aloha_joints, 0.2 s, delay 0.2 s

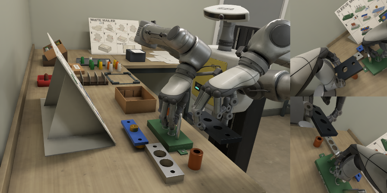R joints 114 3 -71 66 -105 77 -117, 503 323 59, -1 -4 -100, 90 44 -2, 12, tips 16 35 134, 26 65 135, 6 61 134, -11 47 60. L joints -22 101 47 122 93 -72 33, 497 484 139, 2 0 -100, -100 6 -2, 49, tips 13 -17 134, 26 -82 135, 9 -82 135, -11 -47 60. Torso joints 496. Base. Camera 882 892 388, -41 -84 -35, -91 41 8
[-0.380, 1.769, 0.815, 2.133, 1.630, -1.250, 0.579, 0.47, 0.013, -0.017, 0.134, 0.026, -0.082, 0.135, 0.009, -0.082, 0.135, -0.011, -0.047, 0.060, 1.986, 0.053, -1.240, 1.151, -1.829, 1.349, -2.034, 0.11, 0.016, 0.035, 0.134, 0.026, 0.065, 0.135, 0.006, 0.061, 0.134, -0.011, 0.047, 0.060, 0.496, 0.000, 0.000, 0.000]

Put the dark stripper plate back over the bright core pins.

[-0.378, 1.770, 0.819, 2.132, 1.633, -1.255, 0.579, 0.33, 0.014, -0.064, 0.118, 0.023, -0.059, 0.130, 0.006, -0.057, 0.126, -0.011, -0.047, 0.060, 2.051, 0.078, -1.191, 1.104, -1.771, 1.396, -2.096, 0.22, 0.015, 0.032, 0.135, 0.026, 0.068, 0.135, 0.006, 0.069, 0.135, -0.011, 0.044, 0.067, 0.496, 0.000, 0.000, 0.000]
